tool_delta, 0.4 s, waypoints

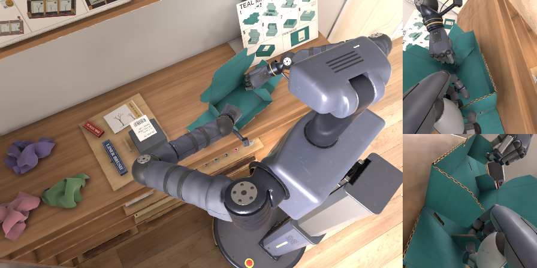R 198 1144 814, -39 83 39, -76 -5 -65, 0, tips 15 36 106, 20 50 107, 7 46 59, -10 43 56, -22 42 51. L 100 1116 609, -20 95 24, -62 7 -78, 12, tips 17 -28 106, 18 -67 107, 7 -43 74, -10 -40 66, -21 -39 59. Base. Camera 1171, -1 90 44, 100 1 0

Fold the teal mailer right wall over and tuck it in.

R507498511500502500501t505516492i502489493m500499503r500500500l500500500 L498497501500500500501t500499500i500500500m500500500r500500500l500500500 B500500500
